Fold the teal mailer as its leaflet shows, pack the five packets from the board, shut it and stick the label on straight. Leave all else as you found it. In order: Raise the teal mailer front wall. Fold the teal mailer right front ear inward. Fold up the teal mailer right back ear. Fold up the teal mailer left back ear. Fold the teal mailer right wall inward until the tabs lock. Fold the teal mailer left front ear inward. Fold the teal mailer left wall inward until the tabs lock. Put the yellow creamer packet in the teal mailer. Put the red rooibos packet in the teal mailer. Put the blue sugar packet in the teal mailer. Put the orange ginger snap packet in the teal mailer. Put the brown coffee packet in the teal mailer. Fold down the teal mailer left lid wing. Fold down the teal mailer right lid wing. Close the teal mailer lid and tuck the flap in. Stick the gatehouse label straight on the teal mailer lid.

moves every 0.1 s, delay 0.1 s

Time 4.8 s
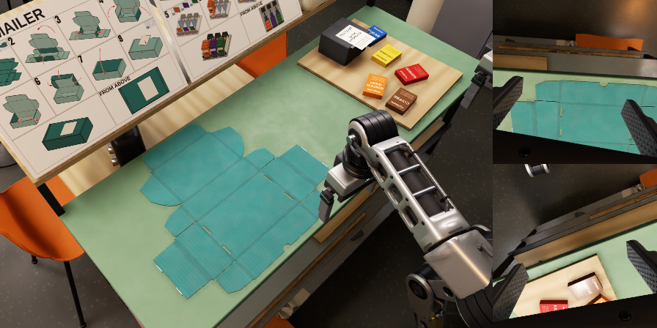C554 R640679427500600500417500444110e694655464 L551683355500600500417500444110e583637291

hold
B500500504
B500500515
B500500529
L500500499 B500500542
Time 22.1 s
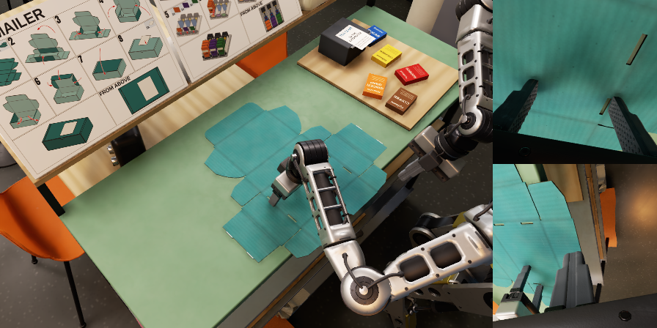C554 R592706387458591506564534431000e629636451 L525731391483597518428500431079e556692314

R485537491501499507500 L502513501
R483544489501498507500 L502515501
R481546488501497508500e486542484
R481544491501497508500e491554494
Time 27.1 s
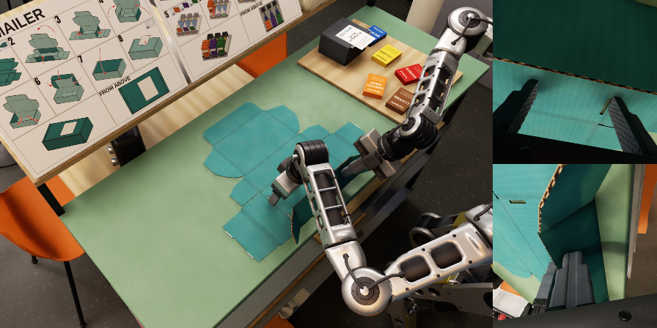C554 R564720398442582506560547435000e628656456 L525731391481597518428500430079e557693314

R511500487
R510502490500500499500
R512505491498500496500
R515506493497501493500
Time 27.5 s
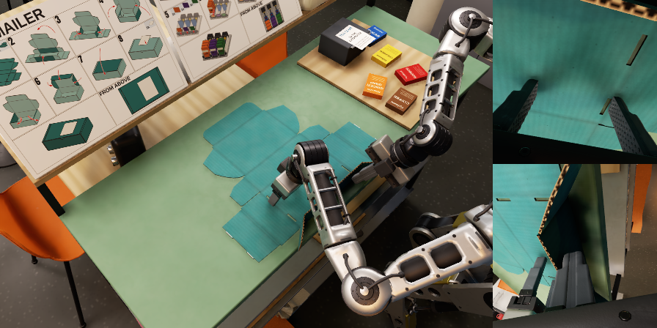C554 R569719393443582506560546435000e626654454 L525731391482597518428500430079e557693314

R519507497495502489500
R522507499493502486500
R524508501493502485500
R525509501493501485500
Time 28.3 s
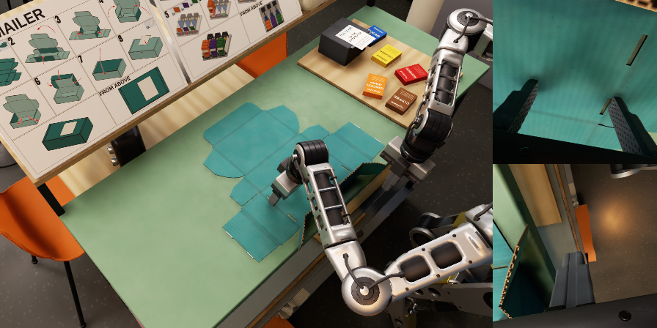C554 R591726392480598491568507427000e630660461 L525731391482597518428500430079e557693314

R509505501498500494500
R502502501
hold
hold
hold
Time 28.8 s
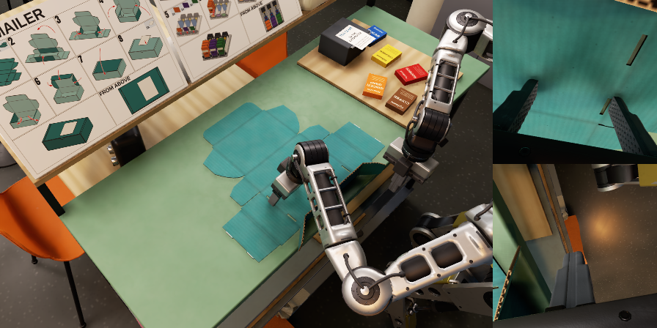C554 R595728392487598488568500427000e632661463 L525731391482597518428500430079e557692314

hold
R498501500
R497501501
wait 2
R499501500
hold
R499502505500500500538
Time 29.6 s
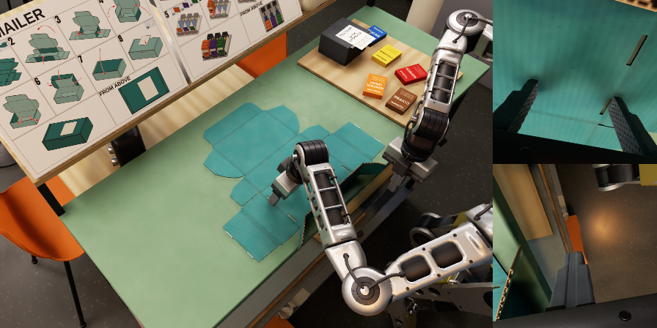C554 R594728392487598488568500427000e632662463 L525731391482597518428500430079e557692314

R499504515500499500500
R496505524
R492504527
R488503527
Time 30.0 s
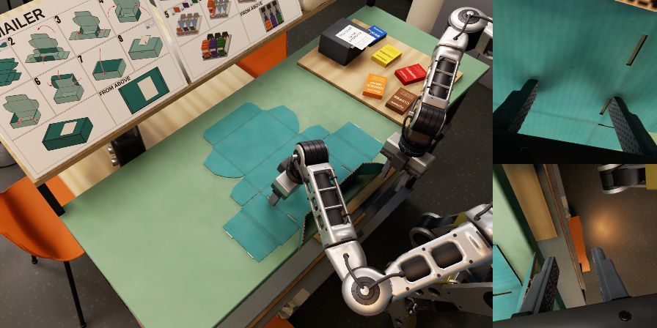C554 R594729398487598488569501427038e635662467 L525731391482597518428500430079e557692314

R484502525
R479501521
R475500515
R474497506
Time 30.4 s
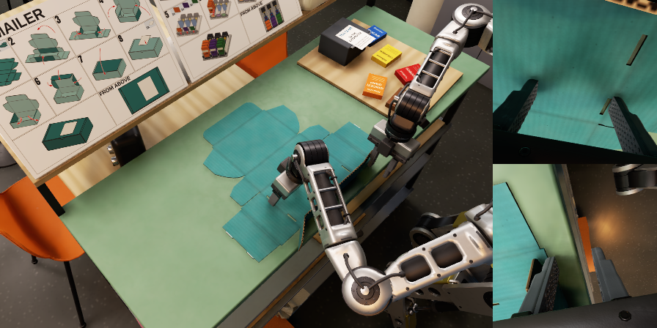C554 R587729409487598488569500427038e638663471 L525731391482597518428500430079e557692314

R474493496
R474491489
R473491488e484494480
R474494488 Le501503499
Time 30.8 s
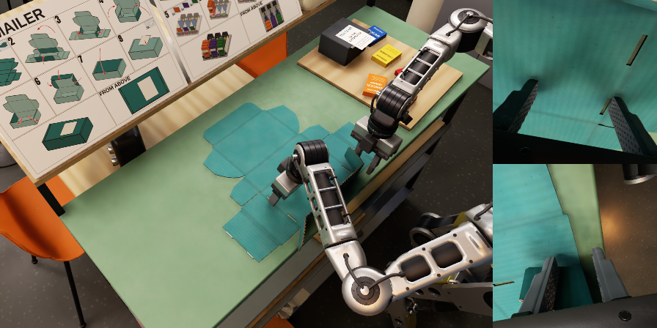C554 R576727409487598488569500427038e634663465 L525731391482597518428500430079e557692314

R476497487
R480498487
R491501495
hold
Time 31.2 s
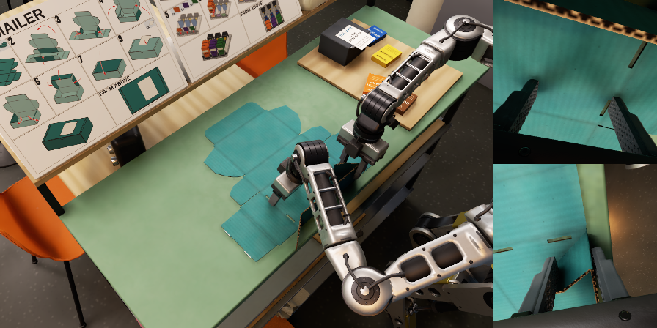C554 R567725403487599488569500428038e628661456 L525731391482597518428500431078e556692314

hold
R498501497500500500490
R498501494500500500490
R499502493500500500475
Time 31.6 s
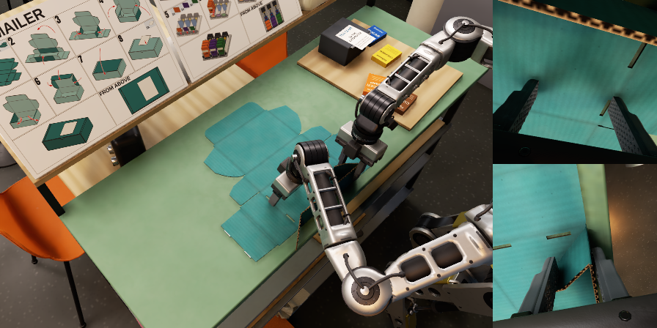C554 R566725402488599488569500428035e627661455 L525731391482597518428499431078e556692314

R498502494
R496502498
hold
R497502500
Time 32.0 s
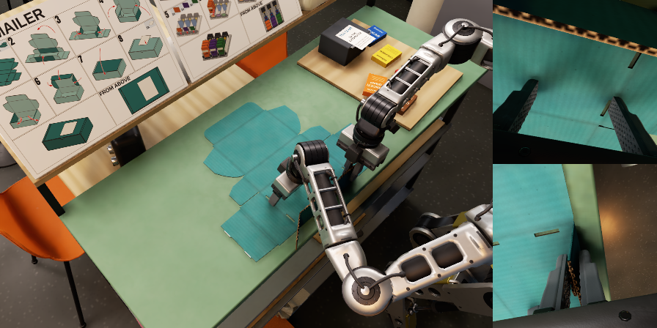C554 R567725400488599488569500427011e626662454 L525731391482597518428500431079e556692314

hold
hold
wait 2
R492501507500500501540
R486501513500500501540
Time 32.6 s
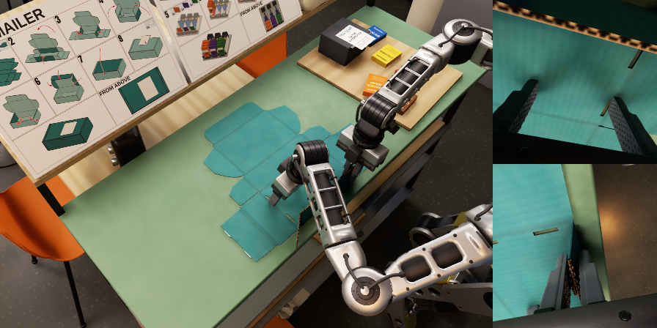C554 R567725399488599488569500427011e626662454 L525731391482597518428500431079e556692314

R483501517500500501540
R487502514500499500535
R490502511
R497501503
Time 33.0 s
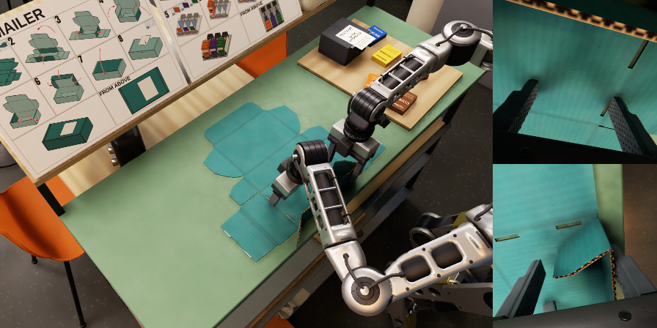C554 R561725405487598488569500428080e626663454 L525731391482597518428500431079e556692314

R500496501
R503489500
R505481499
R505477500500501499500
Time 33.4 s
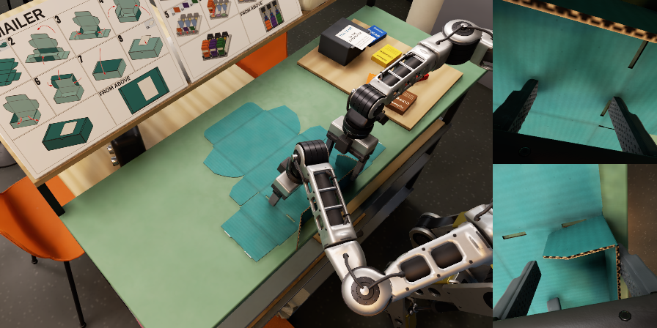C554 R561722405487598488569500428080e627662454 L525731391482597518428500431079e556692314

R503475507500506499500
R500476514499511500500
R498485516498514499500
R497496516498517499500e505492507
